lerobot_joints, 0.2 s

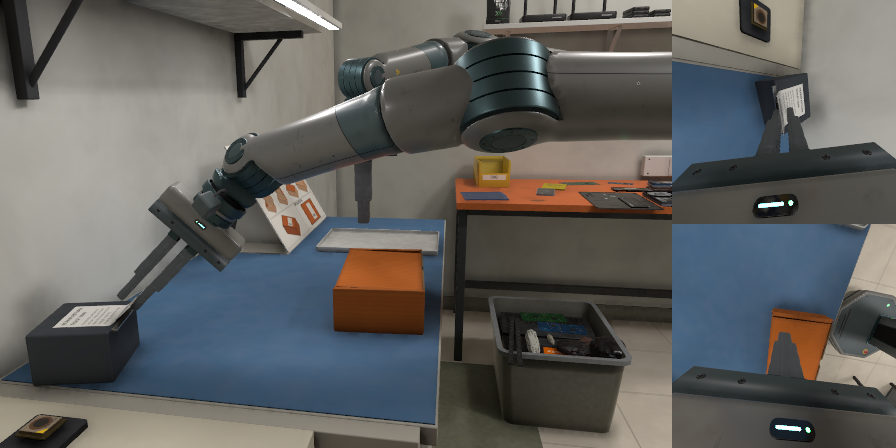R joints 105 15 -108 75 -72 80 -36, 697 -59 150, 0 0 -100, -100 -3 0, 0. L joints 94 18 -120 45 -106 41 -31, 984 286 104, 69 16 -70, 68 16 71, 12. Torso joints 646. Base. Camera 562 947 374, 18 -96 -23, -98 -18 -2
{"right_j1.pos": 105.1, "right_j2.pos": 14.9, "right_j3.pos": -108.4, "right_j4.pos": 75.0, "right_j5.pos": -72.0, "right_j6.pos": 80.3, "right_j7.pos": -35.7, "right_grip.pos": 0, "left_j1.pos": 94.3, "left_j2.pos": 17.5, "left_j3.pos": -120.0, "left_j4.pos": 44.8, "left_j5.pos": -105.7, "left_j6.pos": 41.0, "left_j7.pos": -30.9, "left_grip.pos": 9, "t1.pos": 646.3, "forward.pos": 0.0, "left.pos": 0.0, "turn_left.pos": 0.0}

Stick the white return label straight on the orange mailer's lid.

{"right_j1.pos": 105.0, "right_j2.pos": 14.9, "right_j3.pos": -108.4, "right_j4.pos": 75.0, "right_j5.pos": -72.0, "right_j6.pos": 80.3, "right_j7.pos": -35.7, "right_grip.pos": 0, "left_j1.pos": 94.2, "left_j2.pos": 17.6, "left_j3.pos": -120.0, "left_j4.pos": 44.9, "left_j5.pos": -105.7, "left_j6.pos": 41.0, "left_j7.pos": -30.8, "left_grip.pos": 3, "t1.pos": 646.3, "forward.pos": 0.0, "left.pos": 0.0, "turn_left.pos": 0.0}
